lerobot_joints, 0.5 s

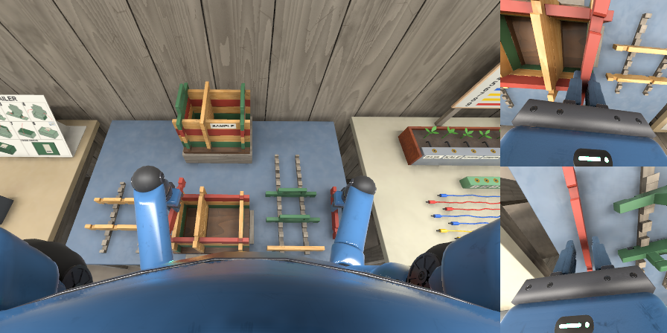R joints 26 -3 88 0 -85 -19, 378 -359 70, 0 0 -100, 12 99 0, 33. L joints 10 -14 123 0 -110 -17, 338 262 210, 0 0 -100, 12 99 0, 14. Torso joints 840. Base. Head 0 62. Camera 94 0 967, 47 0 -88, 0 -100 0
{"right_j1.pos": 25.8, "right_j2.pos": -3.1, "right_j3.pos": 87.7, "right_j4.pos": 0.0, "right_j5.pos": -84.6, "right_j6.pos": -19.1, "right_grip.pos": 35, "left_j1.pos": 10.4, "left_j2.pos": -13.6, "left_j3.pos": 123.1, "left_j4.pos": 0.2, "left_j5.pos": -109.6, "left_j6.pos": -16.9, "left_grip.pos": 14, "t1.pos": 839.9, "forward.pos": 0.0, "left.pos": 0.0, "turn_left.pos": 0.0, "pan.pos": 0.1, "tilt.pos": 62.0}

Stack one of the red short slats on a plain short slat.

{"right_j1.pos": 25.8, "right_j2.pos": -3.1, "right_j3.pos": 87.8, "right_j4.pos": -0.1, "right_j5.pos": -84.6, "right_j6.pos": -19.1, "right_grip.pos": 35, "left_j1.pos": 13.7, "left_j2.pos": -16.4, "left_j3.pos": 122.9, "left_j4.pos": 0.1, "left_j5.pos": -106.7, "left_j6.pos": -14.2, "left_grip.pos": 0, "t1.pos": 840.0, "forward.pos": -0.1, "left.pos": -0.2, "turn_left.pos": 0.0, "pan.pos": 0.0, "tilt.pos": 62.0}
